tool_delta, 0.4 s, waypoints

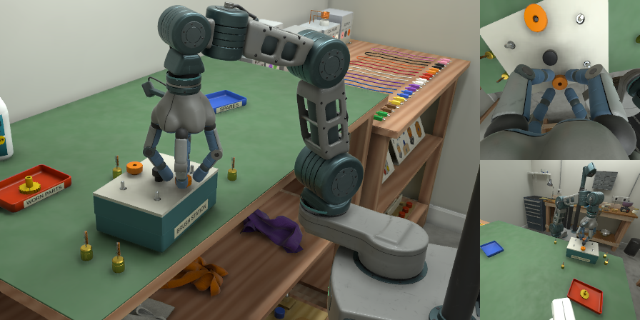R -80 480 924, 0 100 0, 100 0 2, 35, tips 0 -27 158, 27 0 157, 0 27 157, -27 0 157. Base. Camera 1653, 2 44 90, 100 -5 0

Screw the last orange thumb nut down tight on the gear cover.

R500500500500500488499t500500500i498500499m500500499r499500499 B500500500
